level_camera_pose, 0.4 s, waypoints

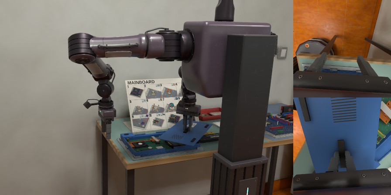R 214 492 1384, 0 100 0, -89 0 45, 15. L -177 491 1291, 0 100 0, -37 0 93, 80. Base. Camera 570, 1 24 97, 100 -2 0
R554623596500600500411500545015 L456623573500600500463500593080 B500500500

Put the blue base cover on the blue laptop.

R531623588500600500445500583000
